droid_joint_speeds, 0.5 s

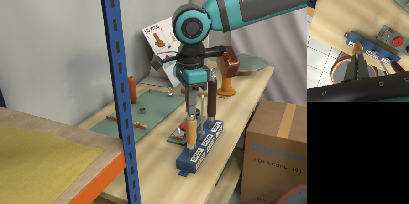R joints -44 -8 113 0 76 167, 422 349 179, 0 0 -100, 84 -54 0, 4. Camera -19 897 545, 66 -61 -44, -70 -71 -6

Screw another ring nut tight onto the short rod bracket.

[0.00, 0.00, 0.00, 0.00, 0.00, -0.19, 0.65]
